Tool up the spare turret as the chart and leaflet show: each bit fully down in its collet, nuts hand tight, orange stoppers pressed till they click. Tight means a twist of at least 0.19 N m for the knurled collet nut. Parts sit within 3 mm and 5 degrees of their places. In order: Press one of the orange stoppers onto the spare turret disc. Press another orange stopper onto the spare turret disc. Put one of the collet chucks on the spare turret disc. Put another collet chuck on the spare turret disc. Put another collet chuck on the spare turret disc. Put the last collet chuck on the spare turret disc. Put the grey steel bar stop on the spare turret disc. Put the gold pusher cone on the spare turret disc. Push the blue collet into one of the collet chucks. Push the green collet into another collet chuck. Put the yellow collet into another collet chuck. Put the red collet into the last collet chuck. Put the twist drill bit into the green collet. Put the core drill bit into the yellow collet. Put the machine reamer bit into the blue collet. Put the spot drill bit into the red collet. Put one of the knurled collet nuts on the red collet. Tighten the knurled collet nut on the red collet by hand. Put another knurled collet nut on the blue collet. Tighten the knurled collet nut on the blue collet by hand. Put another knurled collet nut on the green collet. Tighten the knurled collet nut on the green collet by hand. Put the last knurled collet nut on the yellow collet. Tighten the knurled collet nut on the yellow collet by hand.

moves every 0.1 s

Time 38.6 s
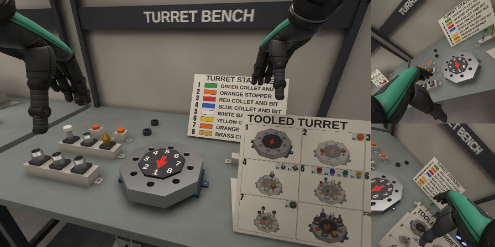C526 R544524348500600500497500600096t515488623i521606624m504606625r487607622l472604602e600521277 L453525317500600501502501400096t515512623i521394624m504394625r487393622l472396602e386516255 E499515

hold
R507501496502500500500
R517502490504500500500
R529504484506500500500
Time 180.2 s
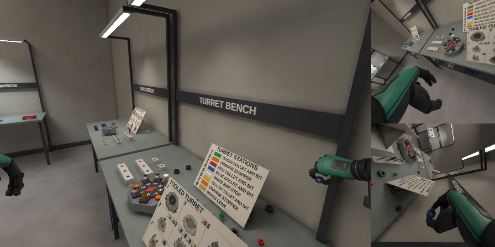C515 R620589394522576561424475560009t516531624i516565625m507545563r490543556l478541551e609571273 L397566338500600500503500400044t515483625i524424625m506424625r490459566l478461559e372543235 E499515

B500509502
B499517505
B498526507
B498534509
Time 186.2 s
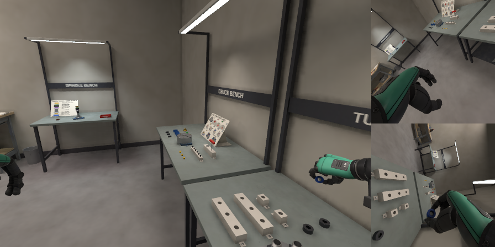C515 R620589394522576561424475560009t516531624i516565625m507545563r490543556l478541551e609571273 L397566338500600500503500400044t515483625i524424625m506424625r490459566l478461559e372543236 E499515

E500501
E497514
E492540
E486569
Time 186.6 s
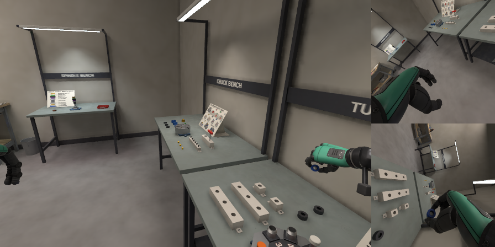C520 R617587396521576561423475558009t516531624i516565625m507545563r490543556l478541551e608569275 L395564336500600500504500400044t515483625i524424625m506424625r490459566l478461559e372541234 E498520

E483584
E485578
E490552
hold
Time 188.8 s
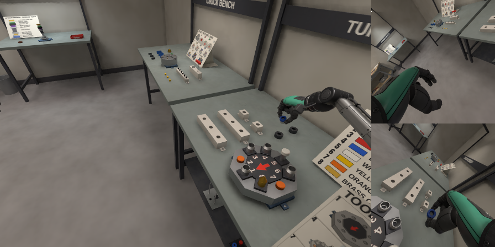C538 R600610399502598519469482594009t514531624i515565625m507545563r490543556l478541551e599568285 L388557332500600500510500401044t515483625i524424625m506424625r490459566l478461559e371534228 E494538

R491515492493513512500
R492514493493513512500t502511497i502488496
R493514494493513512500
R494513494493513512500
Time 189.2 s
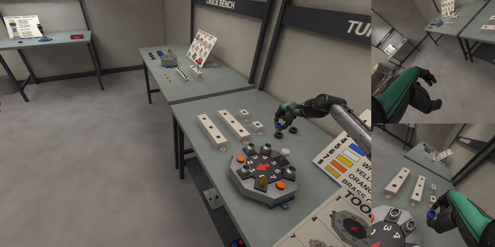C538 R596616397489599511488488599009t514530624i515564625m507545563r490543556l478541551e598570284 L388557332500600500510500401044t515483625i524424625m506424625r490459566l478461559e371534228 E494538

R495513494493513512500
R493520493494513512500
R492528492495512511500
R494527493497509509500
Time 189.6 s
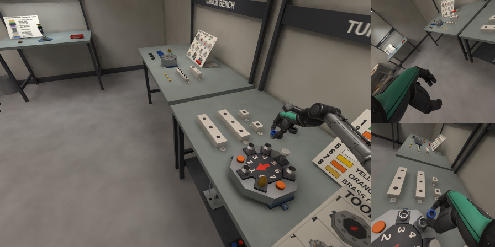C538 R593624394473596505508497600009t515530624i515564625m507545563r490543556l478541551e597573283 L388557332500600500510500401044t515483625i524424625m506424625r490459566l478461559e371534228 E494538

R497519496499507507500
R499510499500504504500
hold
R500499500
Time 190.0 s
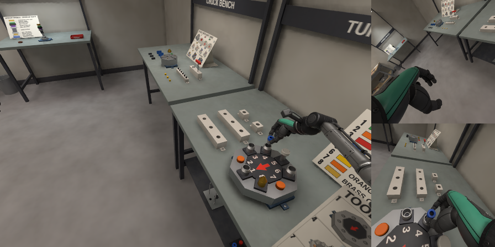C538 R591631393465594506517500599009t515530624i515564625m507545563r490543556l478541551e595576282 L388557332500600500510500401044t515483625i524424625m506424625r490459566l478461559e371534228 E494538

hold
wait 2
R500501500499500500500
R500503501497500500500
R500505501495500501500
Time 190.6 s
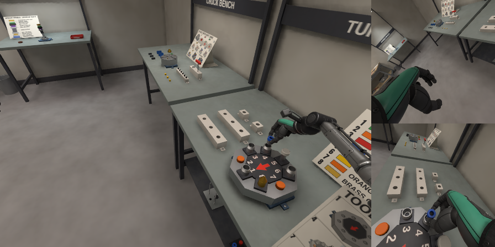C538 R591631393465594504517502599009t515530624i515564625m507545563r490543556l478541551e595575283 L388557332500600500510500401044t515483625i524424625m506424625r490459566l478461559e371534228 E494538

R500505500495500501500
R499505500
R500505500
R500506499
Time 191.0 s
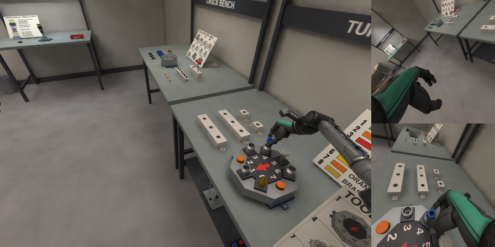C538 R591634392465594500517506598009t515530624i515564625m507545563r490543556l478541551e592574286 L388557332500600500510500401044t515483625i524424625m506424625r490459566l478461559e371534228 E494538

R500505499
R500506500
R500506500
R499505500
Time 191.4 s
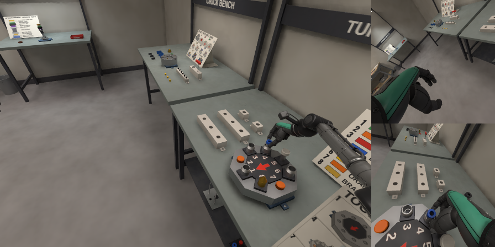C538 R591636392465593500516506598009t515530624i515564625m507545563r490543556l478541551e591574287 L388557332500600500510500401044t515483625i524424625m506424625r490459566l478461559e371534228 E494538

R500505500
R500505500
R500504500
R500505500
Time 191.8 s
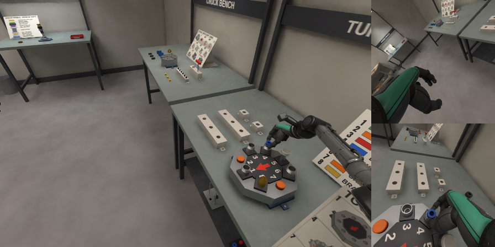C538 R591638393465593500517506598009t515530624i515564625m507545563r490543556l478541551e590574288 L388557332500600500510500401044t515483625i524424625m506424625r490459566l478461559e371534228 E494538

R500505499
R500499499t502513496i501490497
hold
hold
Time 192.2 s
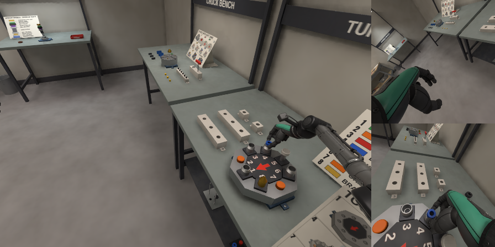C538 R591638393465594500517506598009t515530624i515564625m507545563r490543556l478541551e590574288 L388557332500600500510500401044t515483625i524424625m506424625r490459566l478461559e372534228 E494538

R500500500
hold
hold
Rt501507498i501493498
Rt500501500i500499500
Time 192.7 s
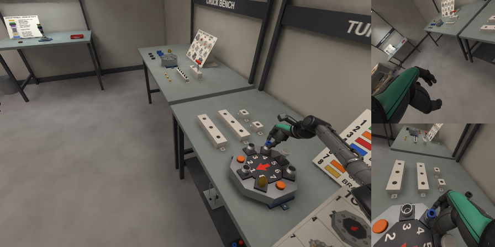C538 R591638393465594500517506598010t515530624i515564625m507545563r490543556l478541551e590574288 L388557332500600500510500401044t515483625i524424625m506424625r490459566l478461559e372534228 E494538

Rt500499500i500501500
Rt500499500i500502500
Rt500498500i500502500
Rt500498500i500502500
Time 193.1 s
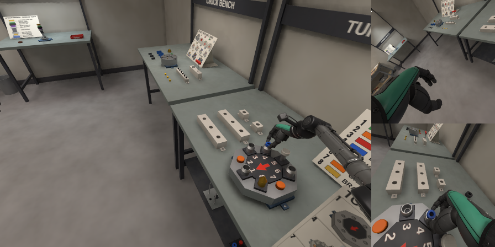C538 R591638393465594500517506598013t515528624i515567625m507545563r490543556l478541551e590574288 L388557332500600500510500401044t515483625i524424625m506424625r490459566l478461559e371534228 E494538

Rt500492500i500507500m500499503r500498502l500499502
Rm500499507r500499504l500499503
Rm500498507r500497505l501497504
Rm500500506r500499506l501499505
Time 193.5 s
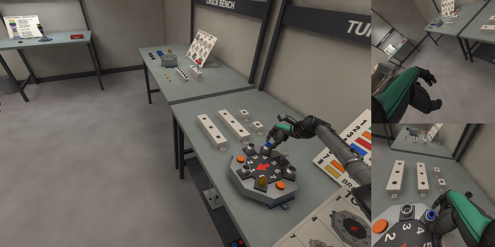C538 R591638393465594500517506598023t515521624i515574625m507543570r490541560l478539554e590574288 L388557332500600500510500401044t515483625i524424625m506424625r490459566l478461559e371534228 E494538

R501495498t500499500m500500505
R505484495r500500504l501500503
R514475487500499499500l500500502
R526474474500498497500r500500502l500500502
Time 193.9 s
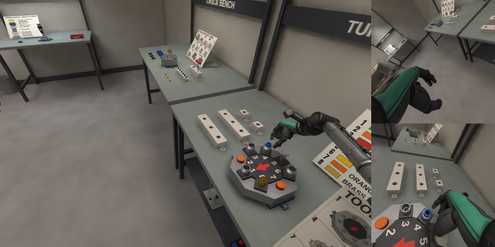C538 R595631389466594500516506599024t515520624i515574625m507543574r490540565l479539558e595575283 L388557332500600500510500401044t515483625i524424625m506424625r490459566l478461559e372534228 E494538

R535478464500497496500i500500501r500500502
R539482459500496495500
R539485459500495494500
R539487459500495494500
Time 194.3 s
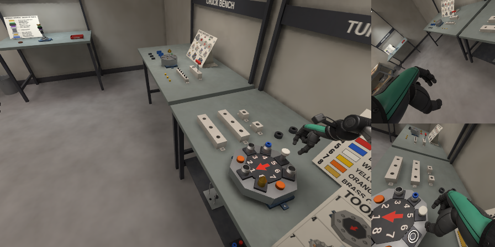C538 R611624373474597499511504599024t515520624i515574626m507543574r490540566l478539559e610572267 L388557332500600500510500401044t515483625i524424625m506424625r490459566l478461559e371534228 E494538

R539490459500495495500
R540494458500495496500
R540499457500495496500
R540503458500496495500
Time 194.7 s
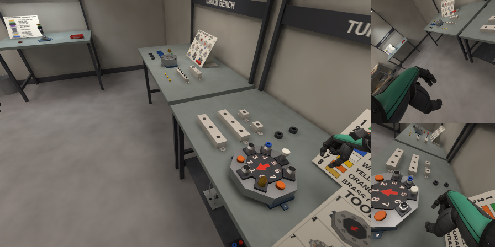C538 R627623355481598498505503600024t515520624i515574626m507543574r490540566l478539559e620564252 L388557332500600500510500401044t515483625i524424625m506424625r490459566l478461559e371534228 E494538

R539507459500496495500
R538512459500496495500
R538517459500496495500
R537521460500496495500
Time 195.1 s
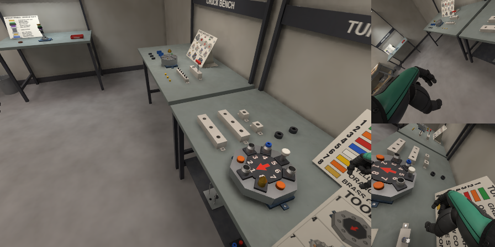C538 R642627340488599499500501600024t515520624i515574626m507543574r490540566l478539559e623562239 L388557332500600500510500401044t515483625i524424625m506424625r490459566l478461559e371534228 E494538

R536524461500495495500
R535526462501495494500e495511485
R534528463501495494500
R533529464500496495500
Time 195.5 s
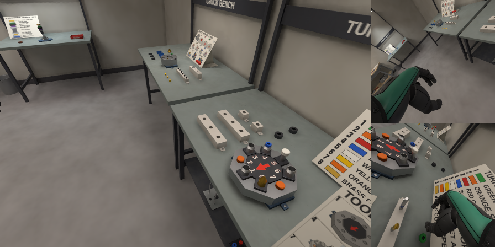C538 R659640322497600500493500600024t515520624i515574626m507543574r490540566l478539559e621568232 L388557332500600500510500401044t515483625i524424625m506424625r490459566l478461559e371534228 E494538

R529529469500497496500
R521526478
R512520487500499498500
R505510494
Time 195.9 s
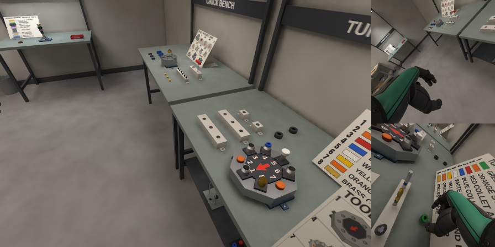C538 R666649314500600500490500600024t515520624i515574626m507543574r490540566l478539559e618573234 L388557332500600500510500401044t515483625i524424625m506424625r490459566l478461559e371534228 E494538

hold
R500500500
hold
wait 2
Re505492500
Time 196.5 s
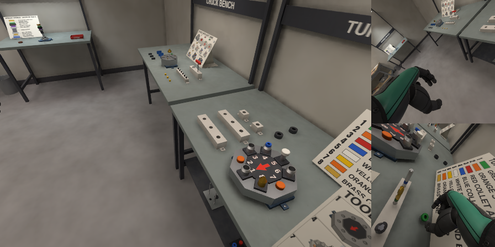C538 R667650314500600500491500600024t515520624i515574626m507543574r490540566l478539559e618573234 L388557332500600500510500401044t515483625i524424625m506424625r490459566l478461559e371534228 E494538

R500499500e509484500
Re511480501
Re510481503
Re509482504
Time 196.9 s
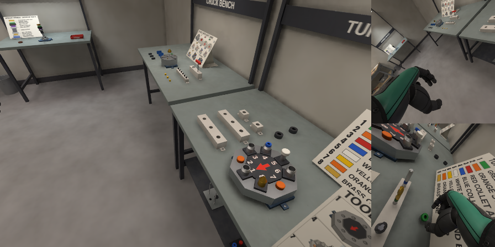C538 R667649314500600500490500600024t515520624i515574626m507543574r490540566l478539559e622566234 L388557332500600500510500401044t515483625i524424625m506424625r490459566l478461559e371534228 E494538

Re508482506
Re507483507
hold
Re502494503
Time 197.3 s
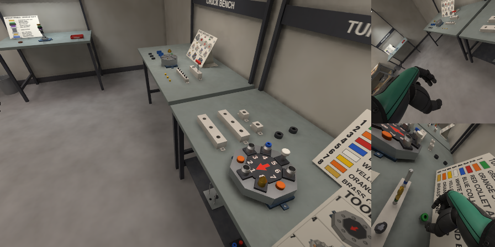C538 R667649314500600500491500600024t515520624i515574626m507543574r490540566l478539559e624559236 L388557332500600500510500401044t515483625i524424625m506424625r490459566l478461559e371534228 E494538

hold
hold
hold
R501509500501500500500
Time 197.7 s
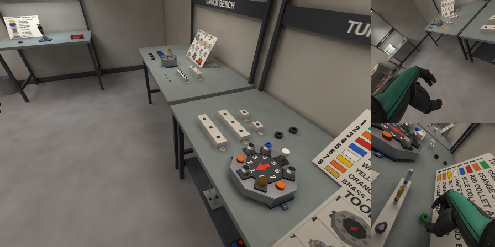C538 R667650314500600500491500600024t515520624i515574626m507543574r490540566l478539559e624559237 L388557332500600500510500401044t515483625i524424625m506424625r490459566l478461559e371534228 E494538

R502518500
R501521501
R501518501
R501516500
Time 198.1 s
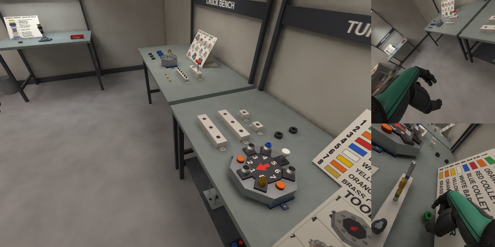C538 R667656314500600501491499600024t515520624i515574626m507543574r490540566l478539559e621567241 L388557332500600500510500401044t515483625i524424625m506424625r490459566l478461559e371534228 E494538

R500514499
R499508500
hold
hold
